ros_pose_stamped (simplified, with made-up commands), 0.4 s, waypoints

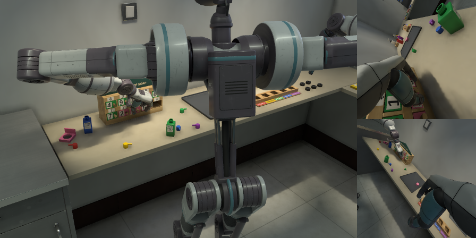R 385 -512 325, -1 0 -100, 67 74 0, 44, tips 21 13 153, 21 102 155, 9 54 93. L 587 247 50, 44 13 -89, -29 96 0, 29, tips 22 -23 154, 22 -90 155, 9 -54 93. Camera -1004 349 897, 85 -16 -49, -18 -98 2
right_pose: {position: {x: 0.3854, y: -0.5123, z: 0.3253}, orientation: {x: -0.357, y: -0.934, z: 0.000, w: 0.004}}
right_gripper: {position: 0.0444}
right_thumb: {thumb_x: 0.0213, thumb_y: 0.0134, thumb_z: 0.1532}
right_index: {index_x: 0.0213, index_y: 0.1022, index_z: 0.1546}
right_middle: {middle_x: 0.0087, middle_y: 0.0542, middle_z: 0.0926}
left_pose: {position: {x: 0.5869, y: 0.2472, z: 0.0500}, orientation: {x: -0.142, y: 0.962, z: 0.034, w: 0.232}}
left_gripper: {position: 0.0291}
left_thumb: {thumb_x: 0.0220, thumb_y: -0.0226, thumb_z: 0.1539}
left_index: {index_x: 0.0219, index_y: -0.0899, index_z: 0.1548}
left_middle: {middle_x: 0.0088, middle_y: -0.0542, middle_z: 0.0930}

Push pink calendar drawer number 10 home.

right_pose: {position: {x: 0.3859, y: -0.5122, z: 0.3252}, orientation: {x: -0.357, y: -0.934, z: 0.000, w: 0.004}}
right_gripper: {position: 0.0446}
right_thumb: {thumb_x: 0.0214, thumb_y: 0.0128, thumb_z: 0.1532}
right_index: {index_x: 0.0213, index_y: 0.1020, index_z: 0.1546}
right_middle: {middle_x: 0.0087, middle_y: 0.0542, middle_z: 0.0922}
left_pose: {position: {x: 0.5693, y: 0.2303, z: 0.0612}, orientation: {x: -0.140, y: 0.962, z: 0.035, w: 0.233}}
left_gripper: {position: 0.0329}
left_thumb: {thumb_x: 0.0203, thumb_y: -0.0221, thumb_z: 0.1533}
left_index: {index_x: 0.0219, index_y: -0.0930, index_z: 0.1548}
left_middle: {middle_x: 0.0088, middle_y: -0.0543, middle_z: 0.0925}
